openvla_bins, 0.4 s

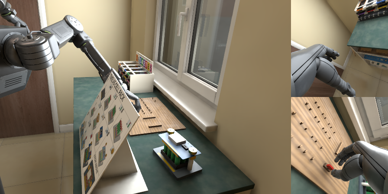R -66 76 1002, 4 100 7, 95 -6 29, 17, tips 13 24 104, 20 54 105, 5 54 106, -8 34 56, -18 33 50. L -685 -333 1117, -6 93 37, -28 34 -90, 81, tips 13 10 103, 18 -89 104, 3 -90 105, -11 -90 102, -24 -88 86. Base. Camera 500, 6 -92 -38

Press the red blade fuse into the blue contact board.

129 129 128 128 128 128 54 128 128 128 128 128 128 128 128 128 128 128 128 128 128 128 128 128 128 128 128 128 255 128 128 128 128 128 128 128 128 128 128 128 128 128 128 128 128 128 128
